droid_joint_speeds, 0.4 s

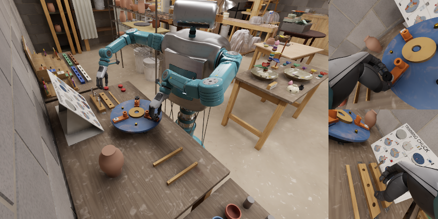R joints 113 102 -118 111 93 -43 -17, 400 -460 112, 0 0 -100, 92 39 0, 35, tips 15 22 124, 24 72 125, 6 71 126. L joints 96 16 -105 127 48 -97 119, 394 28 119, -1 0 -100, -99 -10 1, 27, tips 15 -22 124, 24 -64 126, 6 -64 125. Torso joints 292. Base. Camera 910 509 706, -61 -50 -61, -65 76 3

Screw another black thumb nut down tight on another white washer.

[-0.01, -0.01, -0.01, -0.01, 0.01, 0.02, -0.01, 0.64, 0.000, 0.000, 0.000, 0.000, 0.000, 0.000, 0.000, 0.000, 0.000, 0.27, 0.60, -0.30, 0.08, -0.12, 1.62, -1.80, 0.77, 0.000, -0.013, 0.000, 0.000, 0.000, 0.000, 0.000, 0.001, -0.002, 0.004, 0.000, 0.000, 0.000]
